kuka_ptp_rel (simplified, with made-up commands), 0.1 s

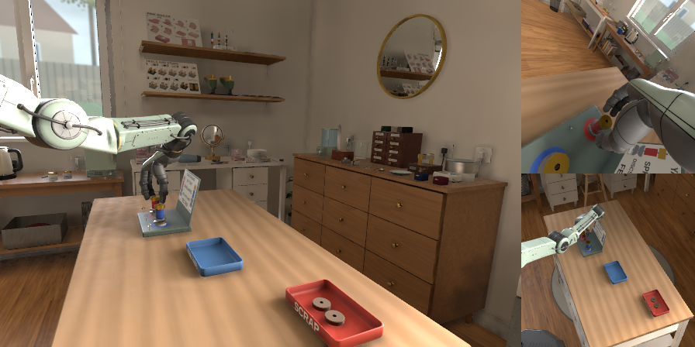R joints -57 58 37 37 -90 -82, 355 658 83, 1 0 -100, -78 63 0, 50, tips 19 21 149, 30 90 150, 8 91 150, -13 48 80. Torso joints 591. Base. Camera 698 -331 345, 0 98 -18, 100 0 2

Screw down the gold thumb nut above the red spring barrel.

PTP_REL {A1 0.00, A2 0.05, A3 -0.12, A4 0.00, A5 0.06, A6 -0.04}
